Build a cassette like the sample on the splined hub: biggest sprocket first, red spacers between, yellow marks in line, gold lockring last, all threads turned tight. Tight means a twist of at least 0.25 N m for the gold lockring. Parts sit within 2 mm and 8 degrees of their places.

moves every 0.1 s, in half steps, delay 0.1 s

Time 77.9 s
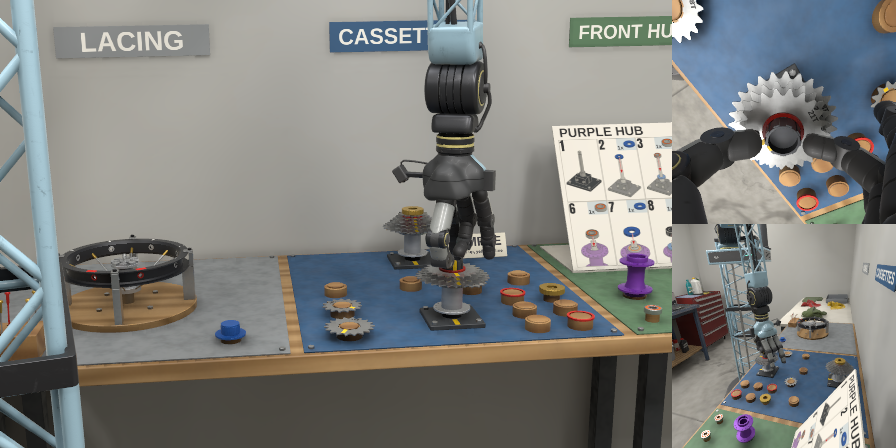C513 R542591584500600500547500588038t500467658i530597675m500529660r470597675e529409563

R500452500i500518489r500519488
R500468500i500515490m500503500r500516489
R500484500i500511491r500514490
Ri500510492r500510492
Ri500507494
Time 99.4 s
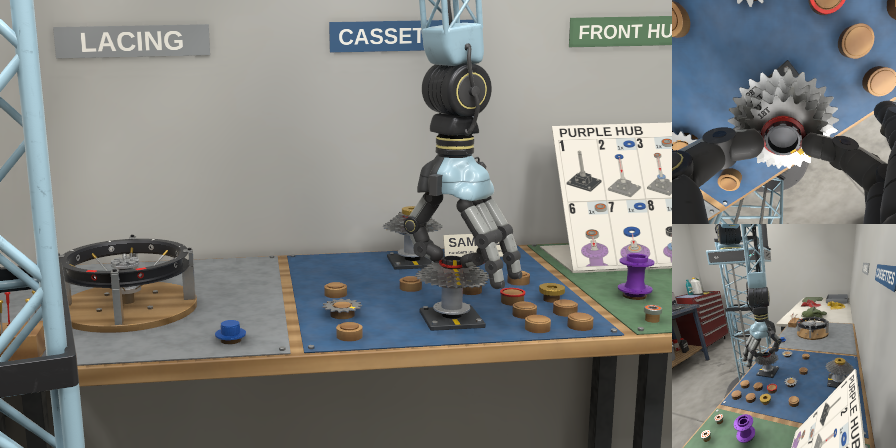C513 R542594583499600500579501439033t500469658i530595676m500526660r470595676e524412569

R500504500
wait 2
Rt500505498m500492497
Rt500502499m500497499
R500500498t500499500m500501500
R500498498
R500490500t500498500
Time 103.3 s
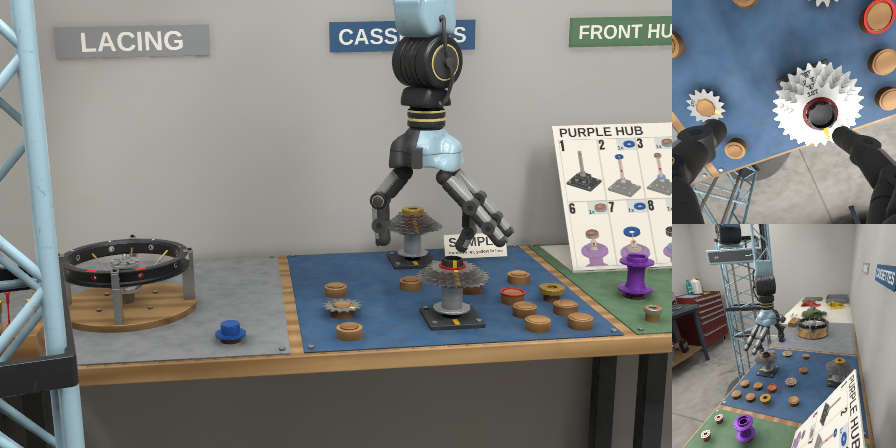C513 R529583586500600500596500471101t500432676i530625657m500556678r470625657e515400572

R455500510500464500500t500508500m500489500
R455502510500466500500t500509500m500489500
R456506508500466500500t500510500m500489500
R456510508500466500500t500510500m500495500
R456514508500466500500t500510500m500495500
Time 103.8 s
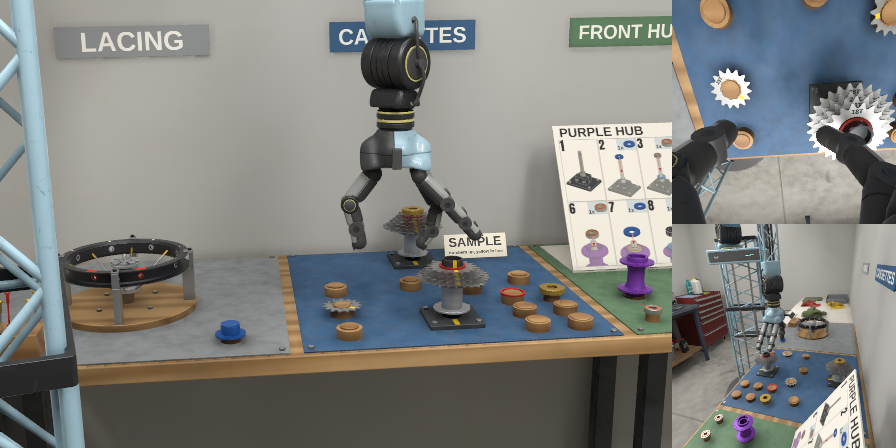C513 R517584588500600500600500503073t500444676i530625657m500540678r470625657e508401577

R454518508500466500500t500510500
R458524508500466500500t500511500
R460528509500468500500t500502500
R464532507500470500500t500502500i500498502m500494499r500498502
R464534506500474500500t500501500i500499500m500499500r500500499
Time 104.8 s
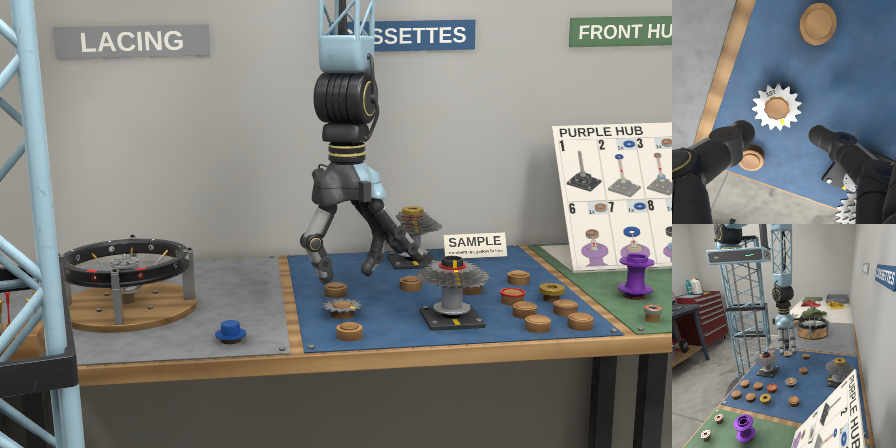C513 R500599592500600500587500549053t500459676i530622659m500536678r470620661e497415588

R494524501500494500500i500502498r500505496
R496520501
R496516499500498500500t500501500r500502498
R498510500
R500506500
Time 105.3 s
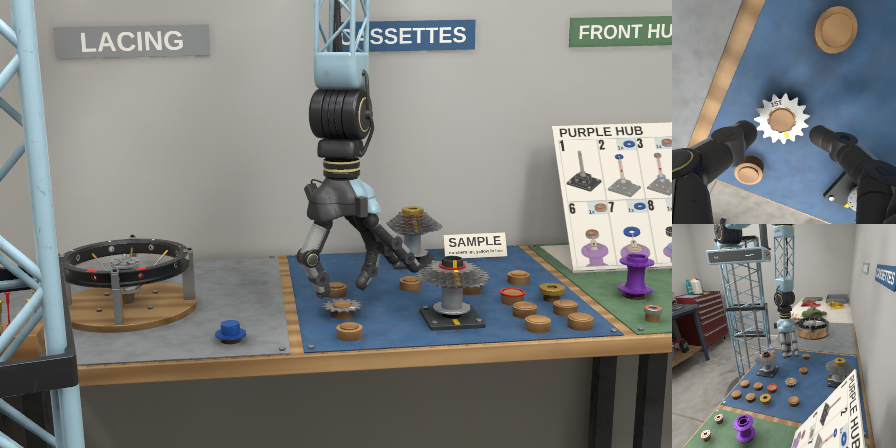C513 R498604592500600500585500553052t500461676i530625657m500536678r470625657e496419590

hold
hold
hold
R500506498
R501514496
R501520496
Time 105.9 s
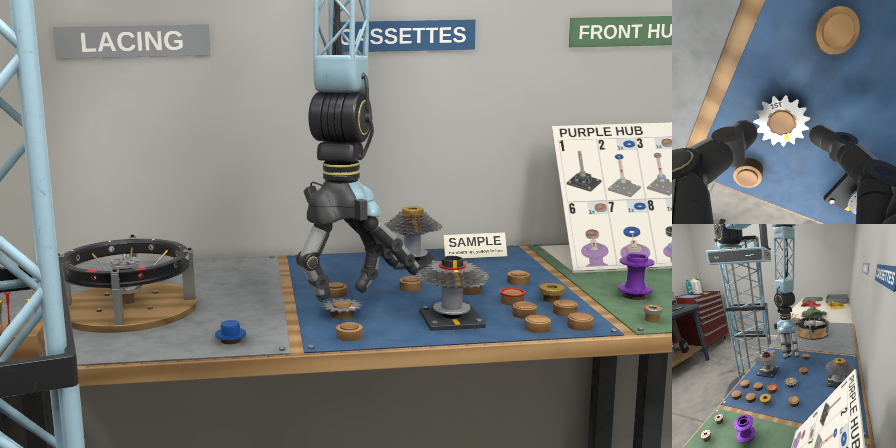C513 R498605592500600500585500553052t500461676i530625657m500536678r470625657e496421590

R500520498
R500514500
R500510500
hold
hold
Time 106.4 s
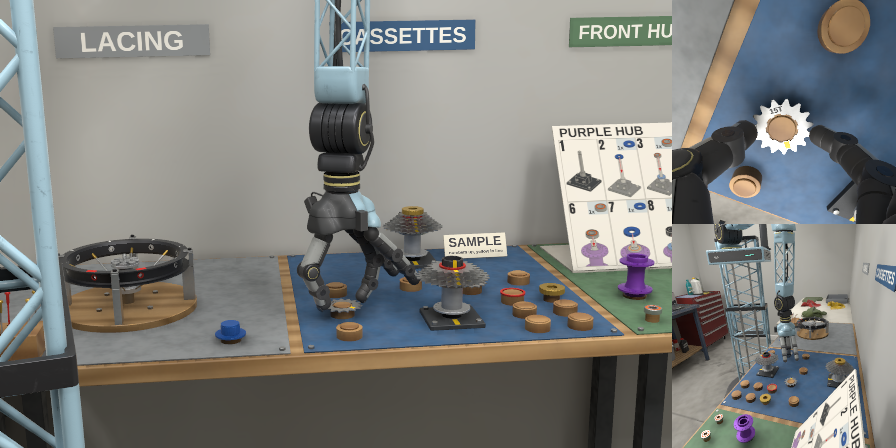C513 R498609592500600500585500553052t500461676i530625657m500536678r470625657e497425590

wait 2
Rt500503500
Rt500507500
Rt500510500
Rt500512500
Rt500501499i500499501m500495499r500499501
Rt500501499i500495504m500491499r500495504
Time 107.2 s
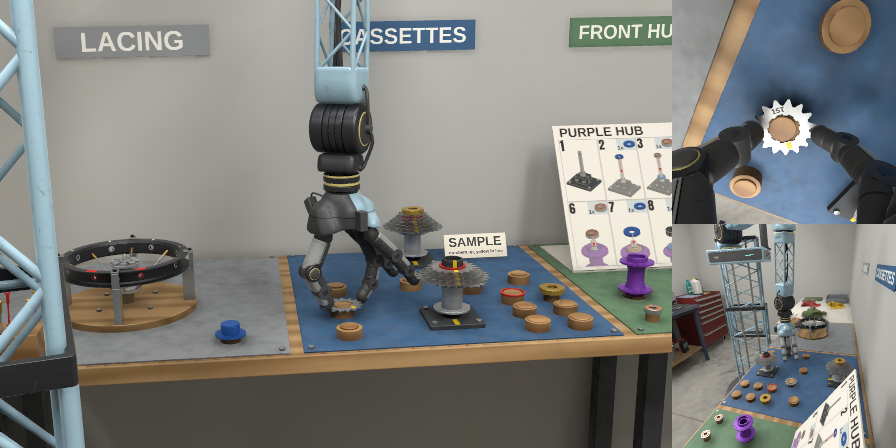C513 R498609592500600500585500553044t500470676i530625657m500537678r470625657e497424590

Rt500502499i500493506m500489498r500494505
Ri500493506m500490498r500493506
Rt500505499i500492506m500491498r500494505
Rt500505499i500493505m500490498r500493505
R498502498t500506499i500494504m500489498r500492506
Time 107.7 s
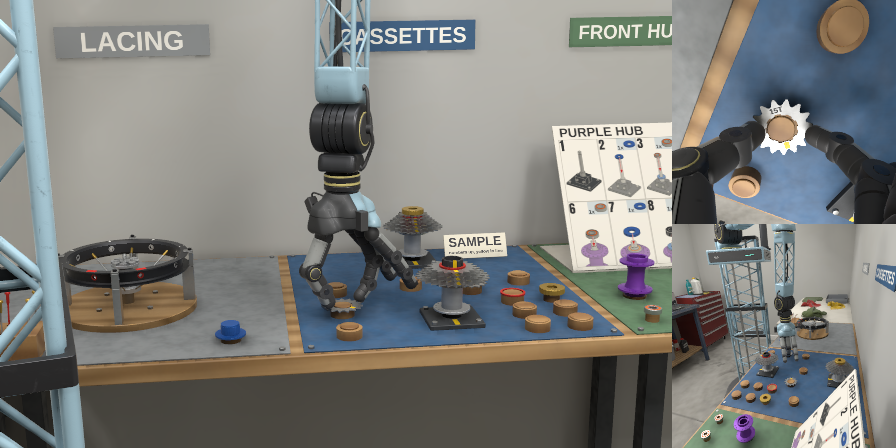C513 R498609592500600500585500553039t500469675i530614665m500531677r470616664e497425590

R498496498i500493505m500488497r500492505
R498486498t500507498i500492505m500487497r500492505
R502466498t500509498i500493505m500486497r500493504
R509444498500504500500t500510497i500494503m500485496r500493504
R523426496500512500500i500495503m500484495r500493504
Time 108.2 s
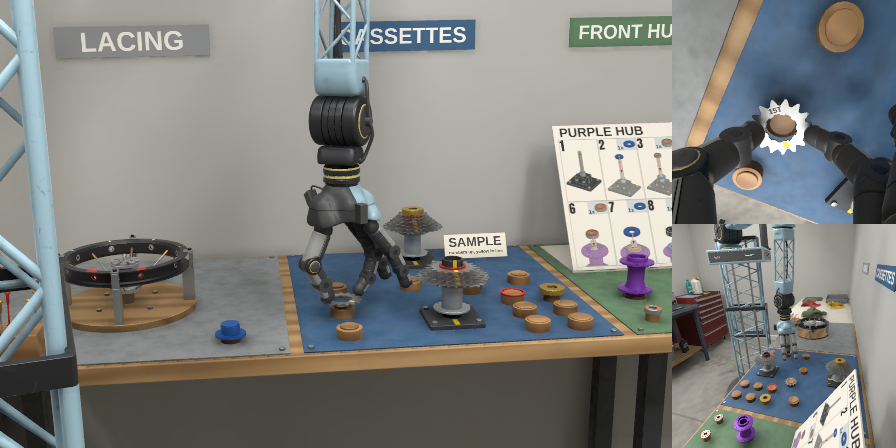C513 R499603592500600500585500552038t500469675i530605672m500530678r470604671e497418589

R542418492500522500500t500511497m500483495r500493504
R563422487500530500500i500495502r500494503
R580434485500538502500
R591454482500544502500i500496502r500497501
R599474482500550500500i500496502r500498501
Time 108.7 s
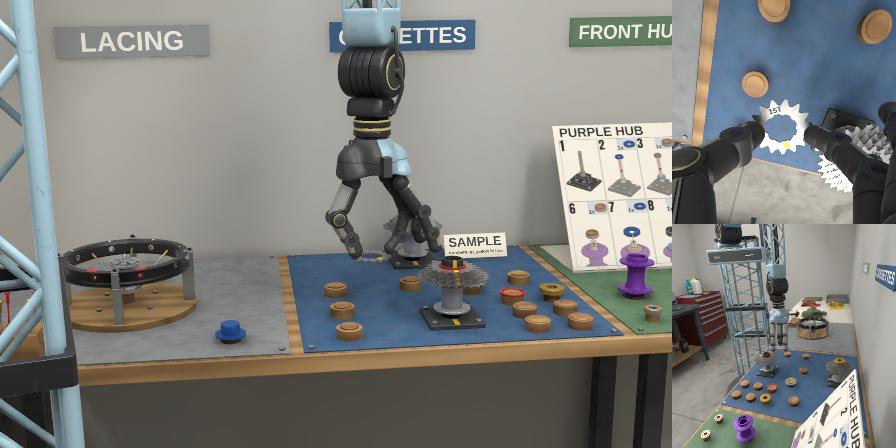C513 R516585588500600500597500525038t500469675i530598675m500530678r470596675e508401577

R599488480500552500500
R597492482500550500500
R589496482500544500500
R574500485500536500500
R551506491500524500500
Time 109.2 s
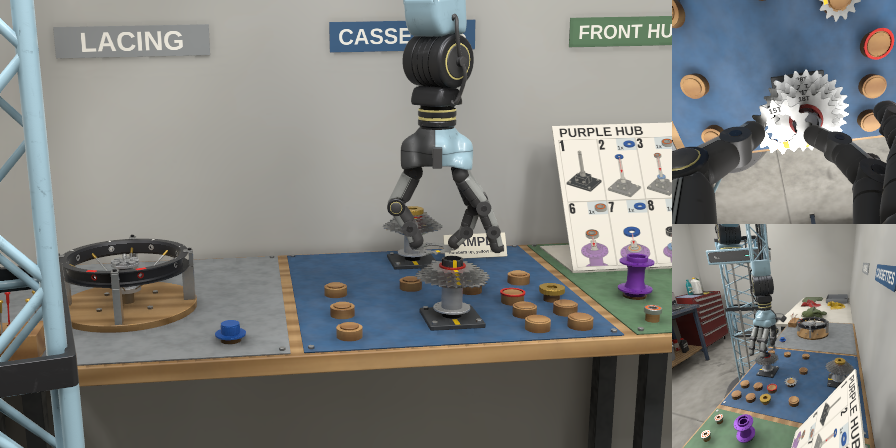C513 R539583584500600500599500484038t500469675i530595676m500530678r470595676e522401567

R527514495500514498500
R513514498500506498500
R502508498
hold
hold
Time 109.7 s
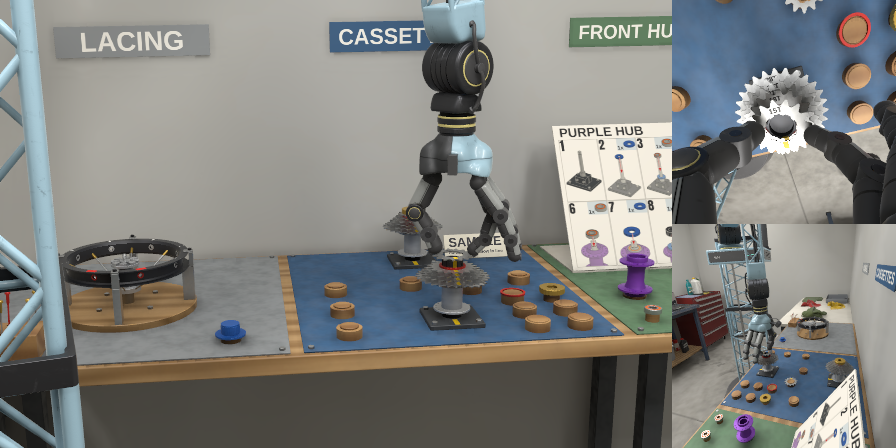C513 R543585583500600500597500477038t500469675i530595676m500530678r470595676e524404567

hold
R500502500498500500500
R502504500496500501500e495506507
R500506500e497510506
R502508500e502508502
R502506498e502504500
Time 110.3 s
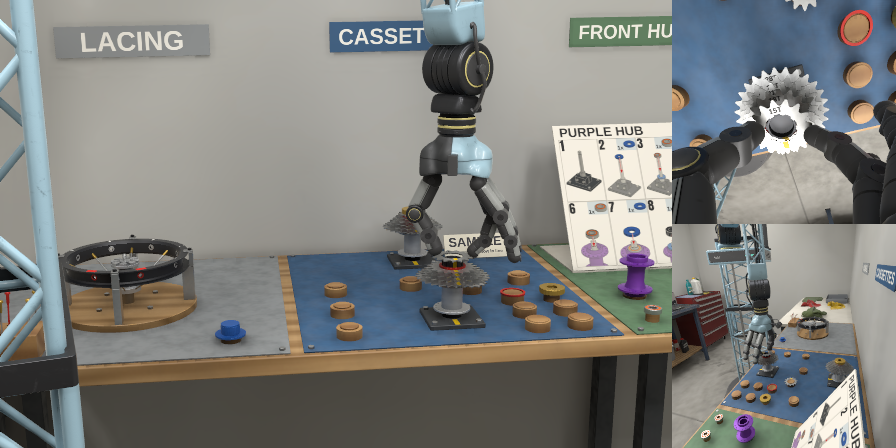C513 R543586583500600498597500477038t500469675i530595676m500530678r470595676e523405568

R502504498e502504500
R498502498e500502500
R498502500e500500500
R498502500e500500500
hold
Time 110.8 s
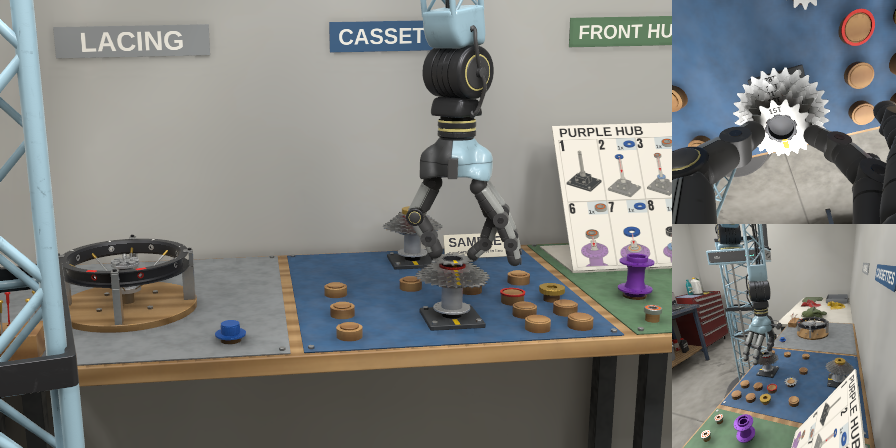C513 R543587583500600498597500478038t500469675i530595676m500530678r470595676e523406568

hold
hold
R500504500
R500508500
R500508500
R500506500
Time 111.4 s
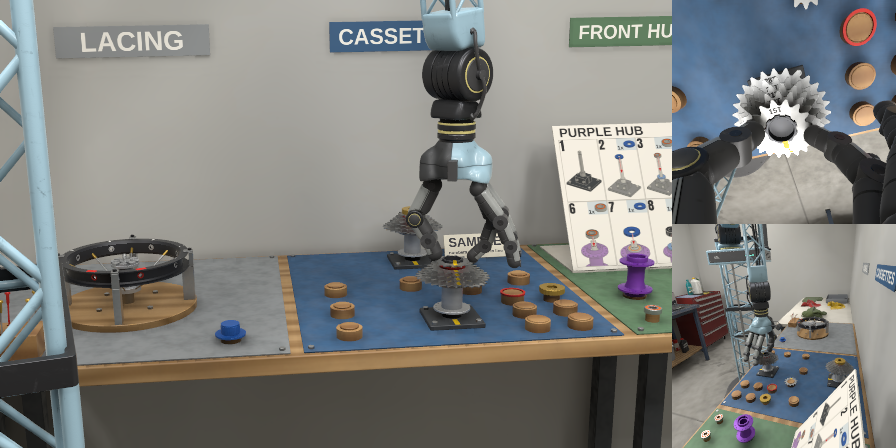C513 R543589583500600498597500478038t500469675i530595676m500530678r470595676e523407568

hold
hold
hold
Rt500508499i500501499m500486497r500501499
Rt500491505i500509495m500504503r500509495
Rt500465507i500519489m500526505r500519489
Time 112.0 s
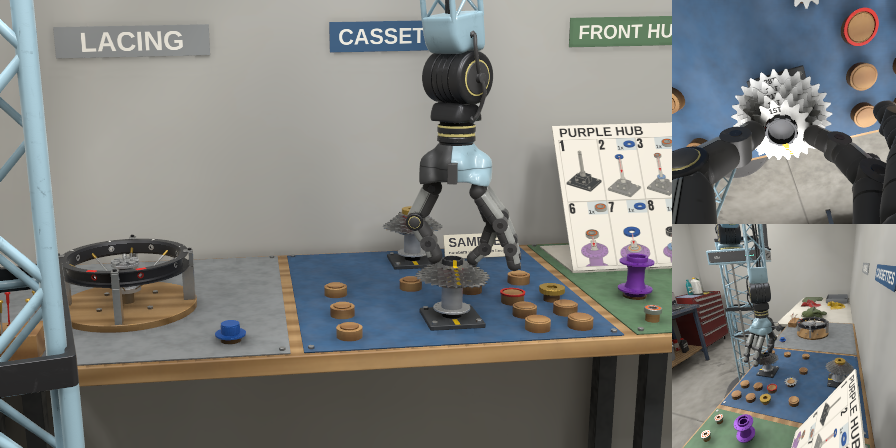C513 R543589583500600498597500478038t500469676i530595676m500530678r470595676e524407568

Rt500447503i500521487m500548504r500521487
Rt500449498i500517489m500552498r500516489
Rt500464493i500512491m500536495r500512491
Ri500508494m500519495r500508494
Ri500506495
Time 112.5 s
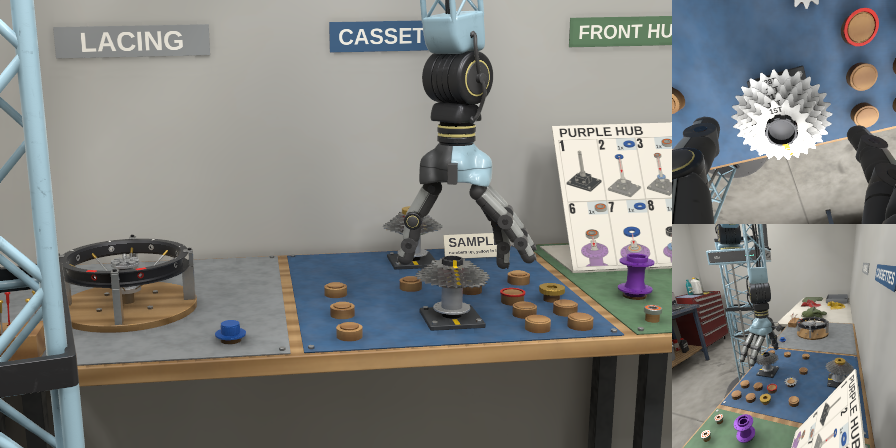C513 R543589583500600498597500478148t500414678i530620661m500585680r470620660e524407568

Rr500503497
Rt500501499m500497499
R500496498t500505499m500493499
R500492498t500509499m500490499
R500488500t500510500m500490500
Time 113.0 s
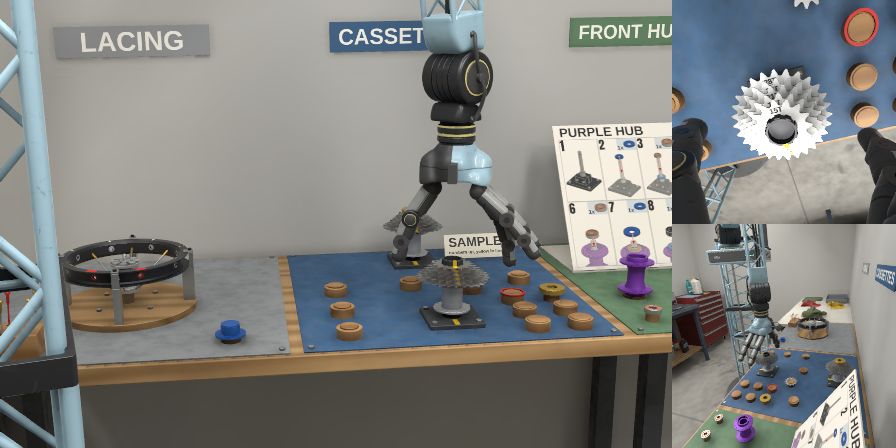C513 R543589583500600498597500478148t500413676i530624657m500584678r470624657e524407568

R500484500t500510499m500490500
R500480500t500508500m500490500
R504480503t500507500m500489500
R511480506500504500500t500506500m500489500
R518488512500508500500t500507499m500489500
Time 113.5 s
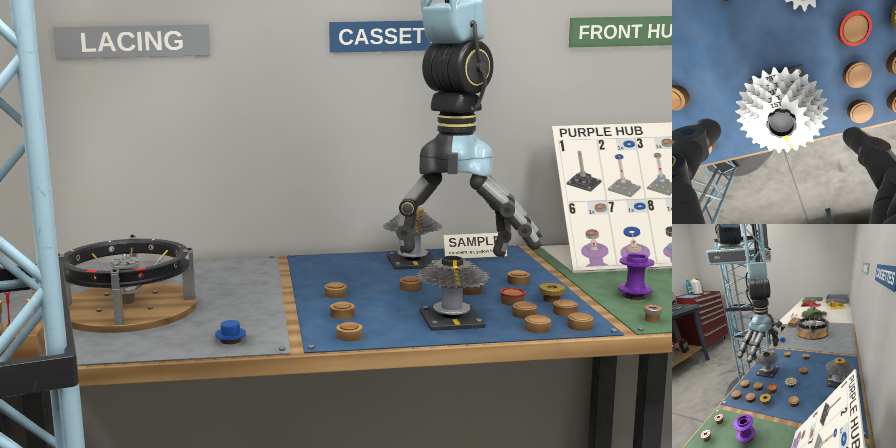C513 R543584584500600498597500477119t500425676i530624657m500568678r470624656e522403567

R523500517500510500500t500507499m500488500
R529512520500512500500t500508499m500488500
R530516522500514500500t500508500m500488500
R532516524500514500500t500509500m500488497
R530518524500514500500t500509500m500488491
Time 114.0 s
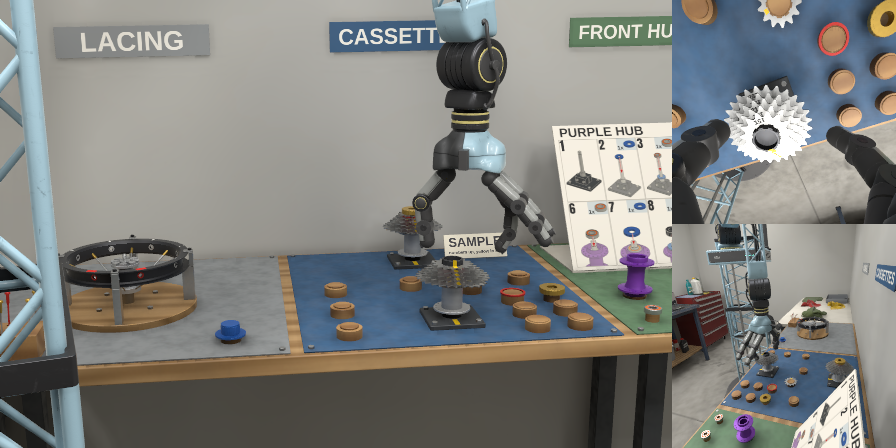C513 R550586588499600498594500467091t500436676i530624657m500551678r470624656e523407569

R532518524502514498500t500510500m500489487
R532520522502512498500t500510500m500490485
R533522520500512498500t500510500m500496493
R531522520500512498500t500510495m500497495
R527524521500512500500t500511490
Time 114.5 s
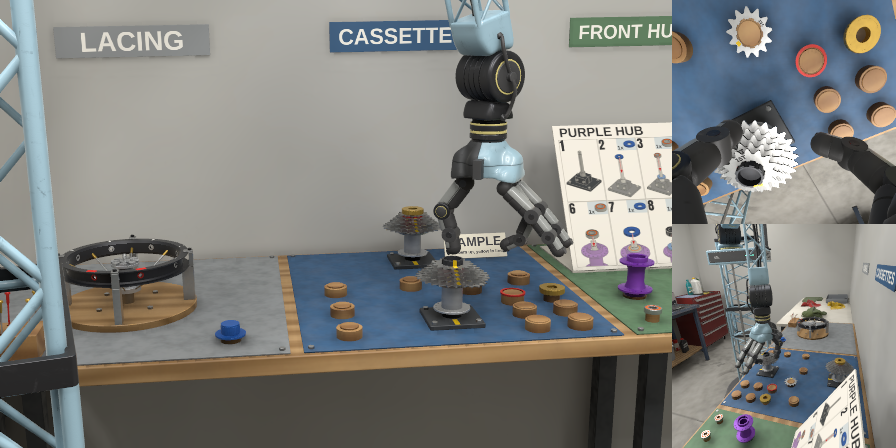C513 R559591594500600499590500456063t500449676i530624657m500535662r470624656e524415571

R527526519502512500500t500511485
R527528517502512498500t500509489
R527528517502512498500t500504499i500498502m500496499r500499501
R525526519500512500500t500497503i500501500m500501500r500500501
R523524519500510500500t500499498m500501500
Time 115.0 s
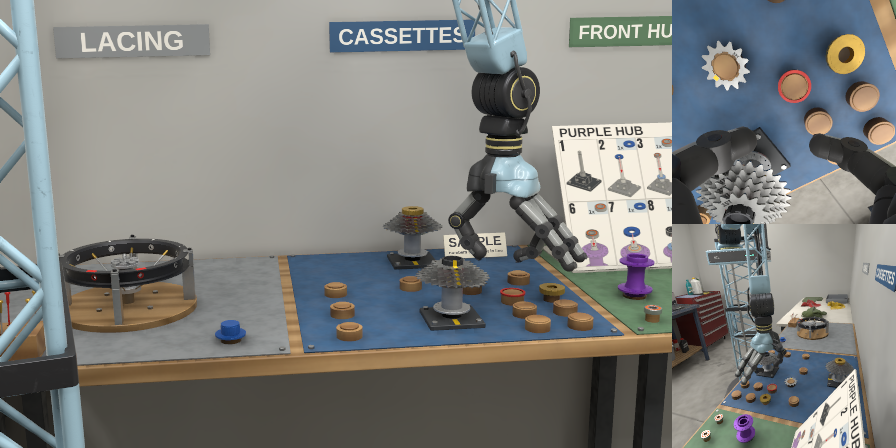C513 R566598599499600499584500446046t500463663i530624657m500532660r470624657e525425572

R521524516500508498500t500502497i500500499m500500499
R520522512502508498500t500503498i500497503m500495498r500497503
R517522509502508498500t500501497i500501499m500501500r500499500
R515520509i500505496m500502501r500500499
R507520505500504500500i500504496r500502498
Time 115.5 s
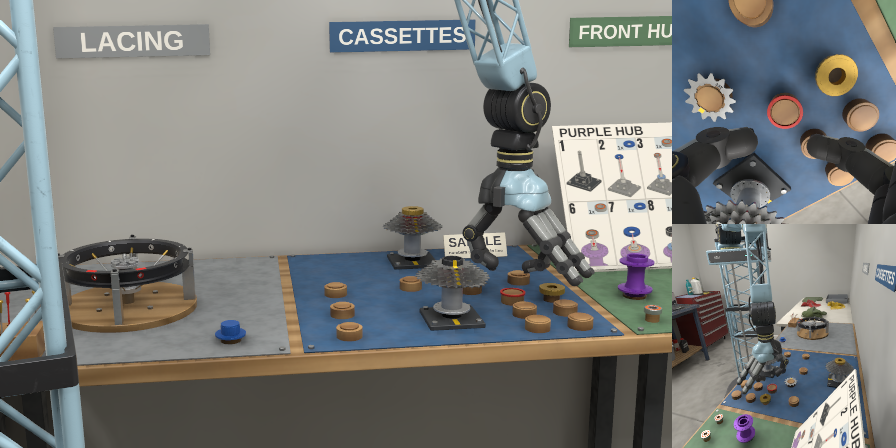C513 R571604603500600500580500440044t500464660i530622660m500532659r470623659e526434573

R504518503t500500499i500502498
R504516503
R502514500
R500510500
R502506500
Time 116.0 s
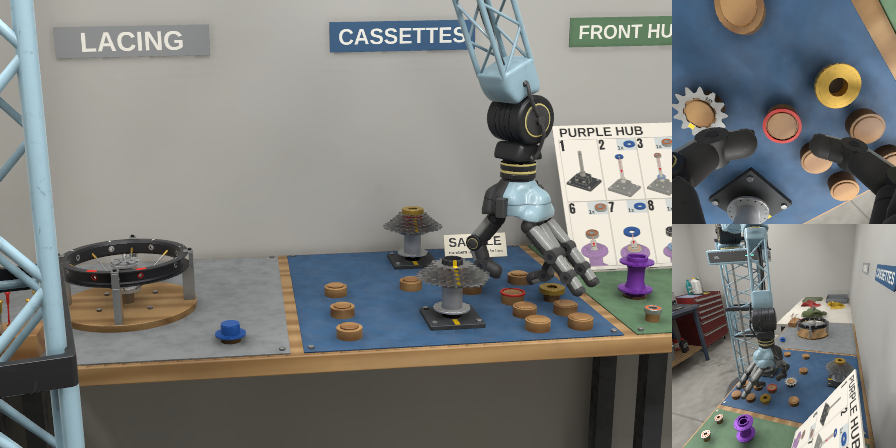C513 R572608604500600500579500439047t500463658i530625657m500534660r470625656e526438573

hold
R500502500
hold
hold
hold
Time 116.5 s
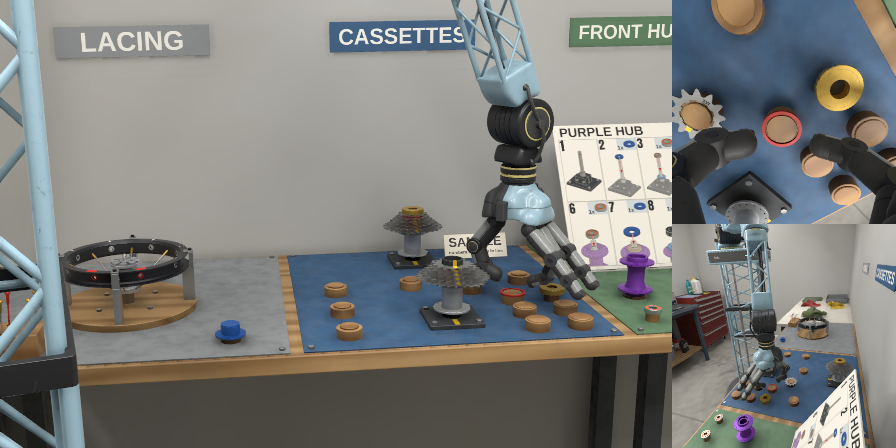C513 R572609604500600500579500439047t500463658i530625657m500534660r470625657e526439573

R498506500
R498512500
R498518500
R498518500
R498516498
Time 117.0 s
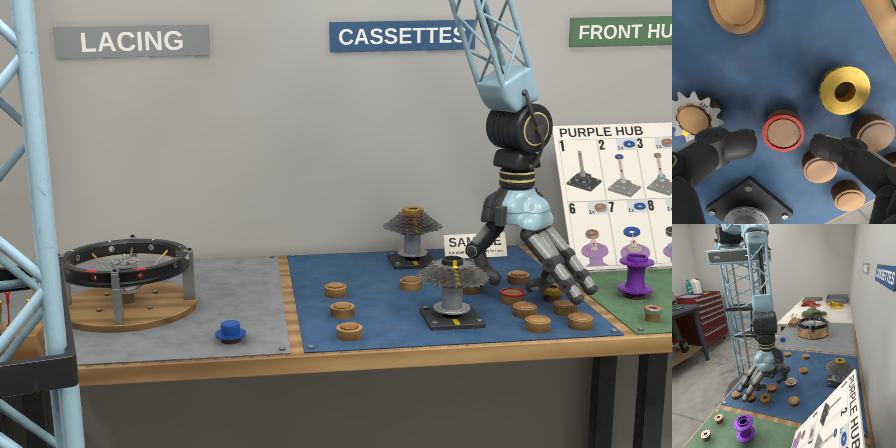C513 R572612604500600500579500439047t500463658i530625657m500534660r470625657e526442573

R500510500
hold
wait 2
Rt500503499m500497500
Rt500506499m500493500
Rt500509500m500490500
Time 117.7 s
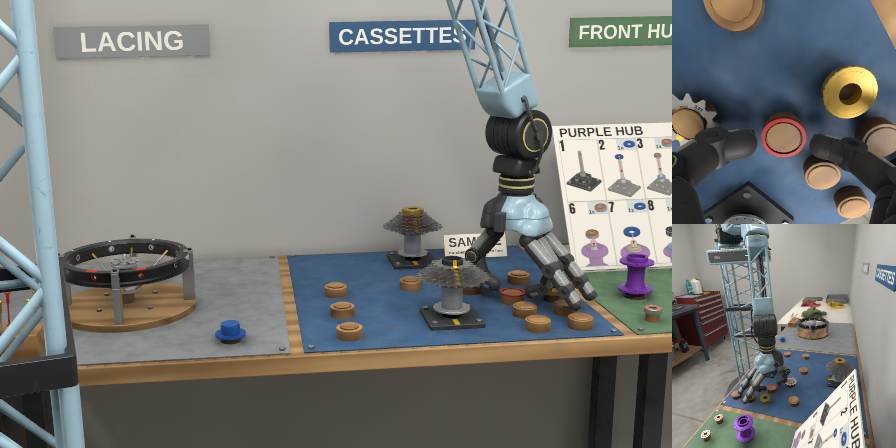C513 R572614604500600500579500439044t500464658i530625657m500532660r470625657e526443573

Rt500506500m500495500
Rt500505500m500495500
Rt500501499i500499501m500497499r500498501
Rt500503498i500494505m500493497r500493506
Rt500505497i500493506m500490496r500493506
